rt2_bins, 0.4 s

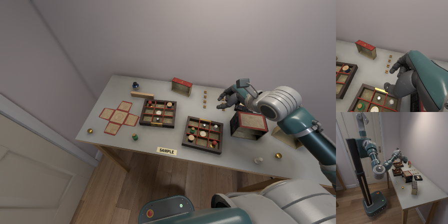R 429 -297 177, 23 44 -86, 88 -48 -1, 14, tips 15 26 124, 15 68 125, 6 43 74, -10 40 66, -21 39 60. Base. Camera 121 -20 636, 55 -11 -83, -20 -98 0

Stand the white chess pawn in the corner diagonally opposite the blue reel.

0 74 83 140 127 127 111 219 128 128 128 128 128 128 128 128 128 128 128 128 128 128 128 128 128 128
